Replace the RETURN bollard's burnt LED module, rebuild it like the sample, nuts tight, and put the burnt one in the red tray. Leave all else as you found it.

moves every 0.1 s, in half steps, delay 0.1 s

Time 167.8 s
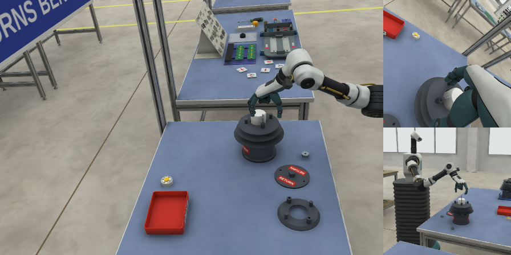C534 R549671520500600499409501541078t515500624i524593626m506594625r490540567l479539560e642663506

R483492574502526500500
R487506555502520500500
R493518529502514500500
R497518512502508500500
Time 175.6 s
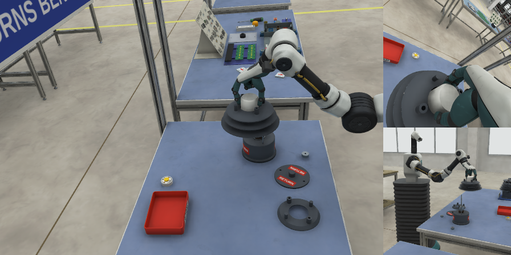C534 R532647496500600500411500545051t515513625i524579625m506580625r490543556l478542551e611651471

R467532394500488500500
R469540396500488502500
R470546401500488502500t503527495
R471554405500488502500
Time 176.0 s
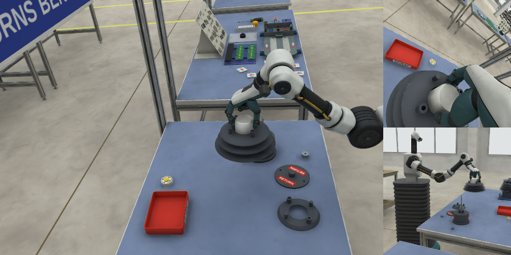C534 R525654476500600500407500538051t515513625i524579625m506580625r490543556l478542551e610654457

R472562409500488500500
R476574418500488500500
R478580425500488500500
R483588439500488502500
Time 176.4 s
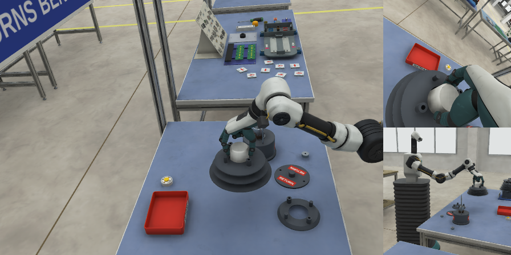C534 R518668458501600500405500530051t516513625i524579625m506580625r490543556l478542551e611658446

R488596448500488502500
R492600463500488502500
R496598474500488500500
R499586485500490500500
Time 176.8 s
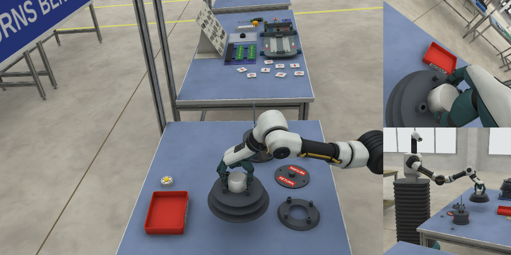C534 R515688448500600500402500522051t516513625i524579625m506580625r490543556l478542551e615664441

R500570492500494502500
R501546496
R502526499
R504506499
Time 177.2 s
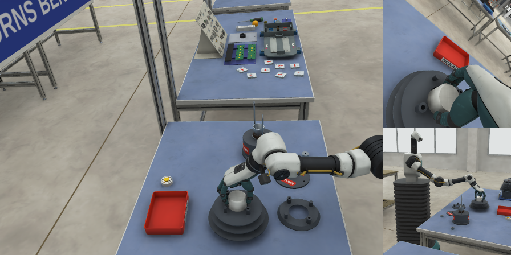C534 R514704446500600500402500517051t516513625i524579625m506580625r490543556l478542551e618668441

hold
R504502499t500527494
hold
hold
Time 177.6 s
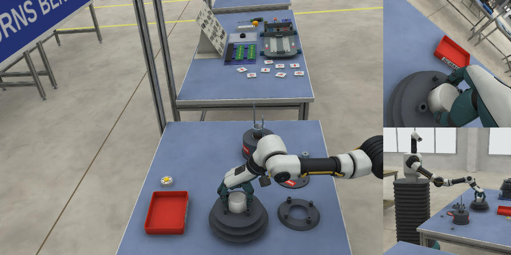C534 R514705446500600500402500518051t516514625i524580625m506580625r490543556l478542551e618668441

R502492499
hold
hold
hold
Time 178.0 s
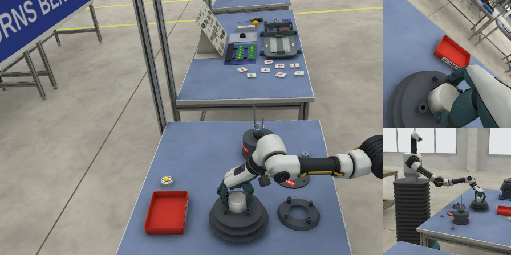C534 R514705446500600500402500518051t516513624i524579625m506580625r490543556l478542551e617668441

R502492499
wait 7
R502496499t500522496i499489498m500490498
Rt500508499i500496499m500496499
Rt500499500i500501500m500501500
Rt500497500i500503500m500503500
Rt500496500i500505500m500505500
Rt500489500i500512500m500512500r500499502l500499501
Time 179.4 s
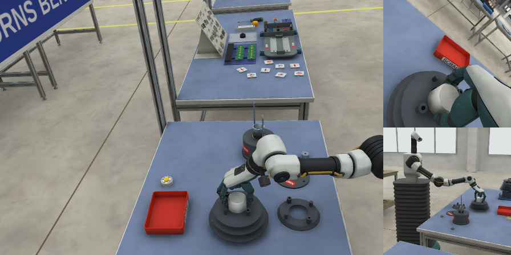C534 R514705446500600500402500518055t515511624i524581625m506582625r490543556l478542551e617668441

Rt500491500i500509500m500508500r500498506l501498505
Rt500495500i500505500r500499505l500498504
R504494499r500499503l501498506
R504478499r500498504
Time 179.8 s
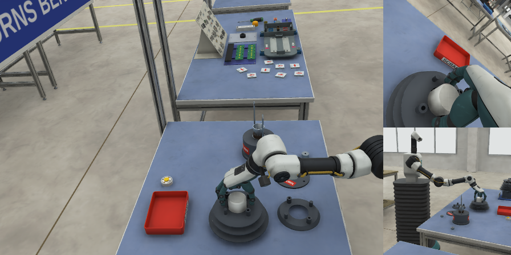C534 R514705446500600500402500518074t515502624i524591625m506591625r490541560l478540554e617668441

R506456501l501500504
R507432514502496499500l500500502
R514418530504494499500r500500502
R521420558504492499500r500501501
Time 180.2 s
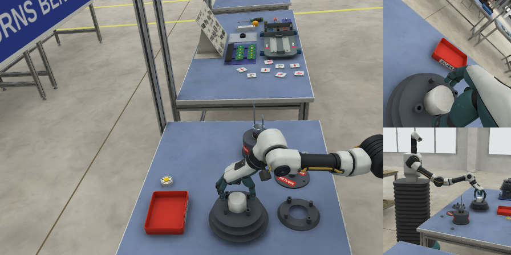C534 R515696448500600501401500516074t515502624i524591625m506591625r490539564l478539559e616667442

R531430579504490499500r500501501
R537442599506488499500r500501501
R540448602506488499500
R541456606506488499500
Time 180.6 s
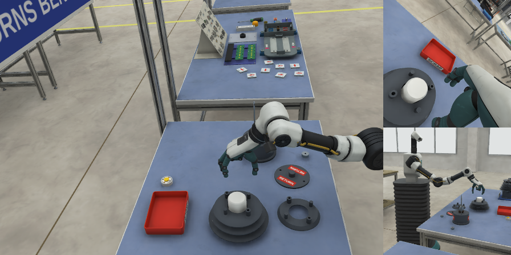C534 R519685461500600504401500510074t515502624i524591625m506591625r490540566l478539559e617667451

R540458604504488499500
R539462606506488499500
R539462606506488499500
R541464606506488499500
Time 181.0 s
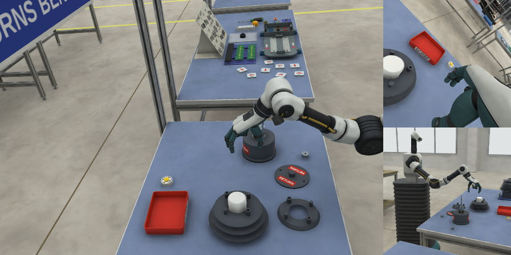C534 R527677482500600508400500502074t515502624i524591625m506591625r490540566l478539559e620668469

R541466606506490499500
R541468608506490499500
R539470608506488501500
R541472608506488501500
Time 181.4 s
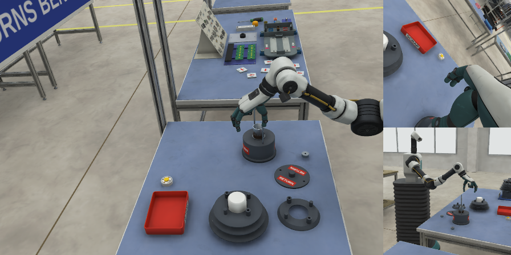C534 R534671504500599512400500495074t515502624i524591625m506591625r490540566l478539559e625664487

R541474606506490501500
R537480595504490501500
R532484581504492501500
R523494559502494500500
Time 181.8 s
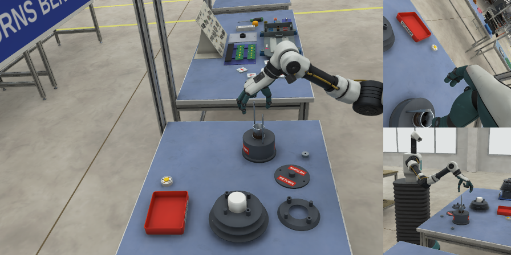C534 R541667525498599515401500487074t515502624i524591625m506591625r490540566l478539559e634656504

R517502541502496500500
R510504521
R506500508502498500500
hold
